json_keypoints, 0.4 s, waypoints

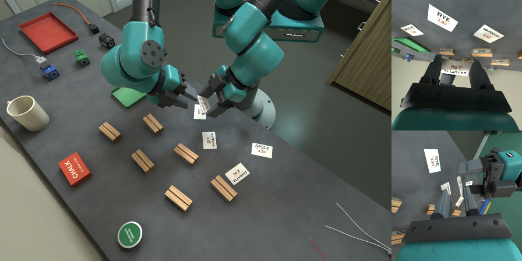R 680 -291 934, -19 68 -70, -18 68 71, 28. L 667 -232 902, 17 -60 -78, 93 36 -8, 59. Camera 1085 -234 1412, -53 -5 -84, -9 100 0
{"right": {"points": [702.9, -373.5, 1018.5, 684.4, -307.9, 916.9, 675.6, -275.0, 951.3]}, "left": {"points": [647.3, -159.8, 996.1, 704.4, -217.4, 899.1, 630.6, -245.9, 905.1]}}

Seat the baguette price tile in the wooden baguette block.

{"right": {"points": [701.3, -369.7, 1015.0, 683.0, -304.7, 912.9, 674.6, -271.5, 947.0]}, "left": {"points": [649.6, -166.4, 995.6, 709.5, -238.3, 911.1, 634.9, -259.0, 911.3]}}
